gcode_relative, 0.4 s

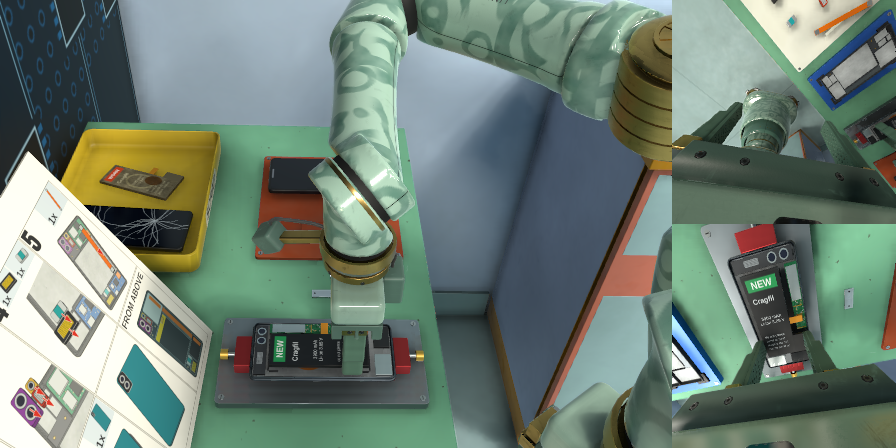R 359 -343 44, -2 0 -100, -58 -82 1, 52. L 410 -37 179, 0 0 -100, 0 -100 0, 110. Base. Camera 648 -7 612, -45 -58 -67, -81 58 4

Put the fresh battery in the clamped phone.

T1 G91 G1 X0.3 Y0.8 Z-3.6 A0.6 B-0.4 C0.5 S47.5
